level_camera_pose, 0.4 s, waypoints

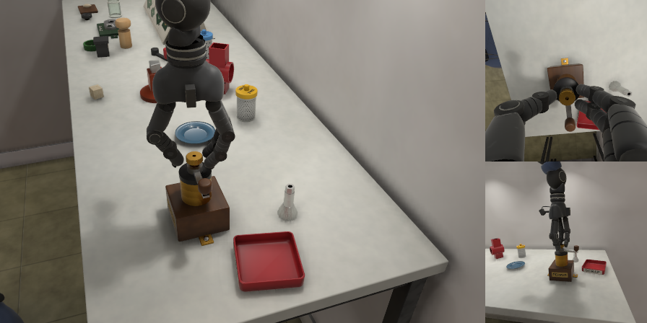R -79 463 644, 0 100 0, 98 0 17, 34, tips 0 -29 176, 15 27 178, -15 28 178. Base. Camera 618, 1 59 80, 100 -2 0
R480616411500600500598500517034t500500500i500500500m500500500 B500500500

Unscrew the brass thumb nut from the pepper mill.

R480616411500600501599500511029t500502500i500496500m500496500
